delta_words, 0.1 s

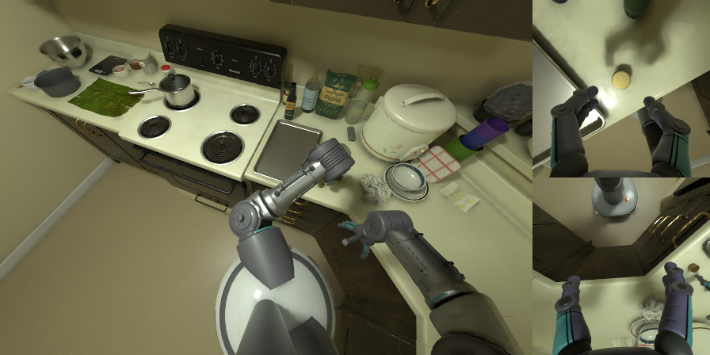R 252 540 89, 0 100 0, -40 0 92, 83, tips 0 -50 96, 8 49 97, -8 49 97. L 255 693 370, 8 100 5, 49 0 -87, 47, tips 0 30 96, 8 -29 97, -8 -29 97. Camera 765, 0 88 48, 100 0 0

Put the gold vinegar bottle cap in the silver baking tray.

R right 0 L right 1 down 4 tipaway 0 open 3t500502500i500498500m500498500
